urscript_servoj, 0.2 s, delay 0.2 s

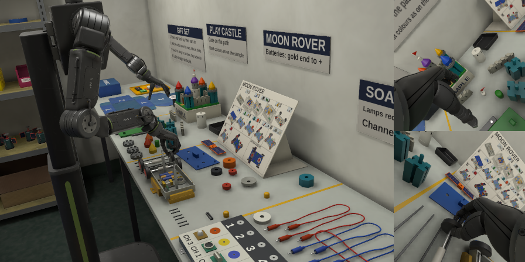R joints -25 19 -31 112 -24 -53 46, 301 -121 852, 0 0 -100, 100 -1 0, 15, tips 13 26 105, 20 53 106, 5 53 105, -8 34 55, -18 33 50. L joints 78 79 -126 111 13 -24 77, 410 358 962, 0 0 -100, -98 18 0, 81, tips 13 10 103, 18 -89 104, 3 -90 105, -11 -90 102, -24 -88 86. Torso joints 920. Base. Camera -78 -1470 1451, 33 88 -35, 92 -38 -9
servoj([-0.4295, 0.3298, -0.5346, 1.9506, -0.4147, -0.9167, 0.8059]) # right
rq_move(209) # right
set_thumb([0.013, 0.026, 0.105]) # right
set_index([0.020, 0.053, 0.106]) # right
set_middle([0.005, 0.053, 0.105]) # right
set_ring([-0.008, 0.034, 0.055]) # right
set_little([-0.018, 0.033, 0.050]) # right
servoj([1.3553, 1.3751, -2.1962, 1.9361, 0.2264, -0.4125, 1.3455]) # left
rq_move(0) # left
set_thumb([0.013, 0.010, 0.103]) # left
set_index([0.018, -0.089, 0.104]) # left
set_middle([0.003, -0.090, 0.105]) # left
set_ring([-0.011, -0.090, 0.102]) # left
set_little([-0.024, -0.088, 0.086]) # left
set_torso([0.920])
set_base([0.000, 0.000, 0.0000])

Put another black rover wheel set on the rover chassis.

servoj([-0.4276, 0.3283, -0.5338, 1.9405, -0.4161, -0.9080, 0.8089]) # right
rq_move(255) # right
set_thumb([0.014, 0.039, 0.101]) # right
set_index([0.019, 0.045, 0.104]) # right
set_middle([0.005, 0.047, 0.103]) # right
set_ring([-0.008, 0.034, 0.052]) # right
set_little([-0.018, 0.033, 0.048]) # right
